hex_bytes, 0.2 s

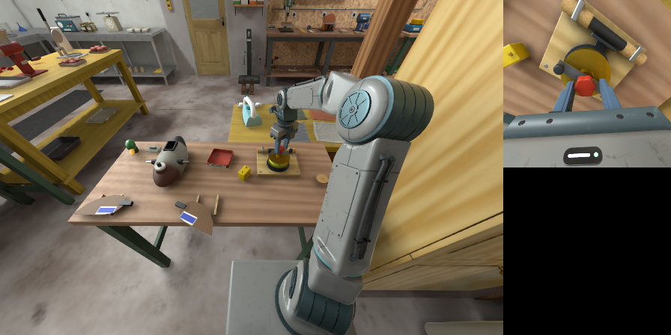R 131 481 566, 0 100 0, 80 0 60, 40. Camera 601, 0 73 68, 100 0 0

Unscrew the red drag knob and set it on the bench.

8067EB7FA8008037FEEEA
